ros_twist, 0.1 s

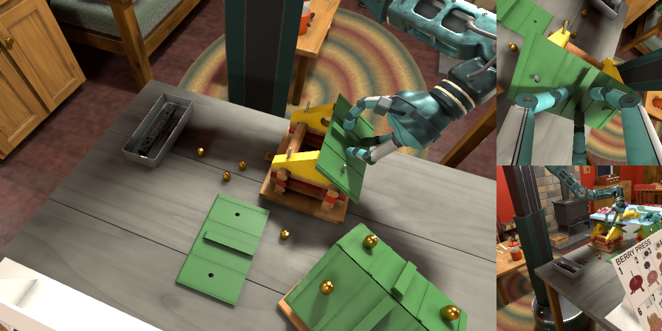R 466 104 137, -35 -47 -81, -86 50 8, 42, tips 0 -29 152, 25 15 152, -25 15 153. Base. Camera 818 -150 590, -56 8 -82, 10 99 2

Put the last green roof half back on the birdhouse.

twist: {linear: {x: 0.006, y: -0.019, z: 0.100}, angular: {x: 0.06, y: -0.01, z: 0.00}}
gripper: {position: 0.040}
thumb: {thumb_x: 0.000, thumb_y: 0.000, thumb_z: 0.000}
index: {index_x: 0.000, index_y: 0.000, index_z: 0.000}
middle: {middle_x: 0.000, middle_y: 0.000, middle_z: 0.000}
cmd_vel: {linear: {x: 0.000, y: 0.000}, angular: {z: 0.00}}
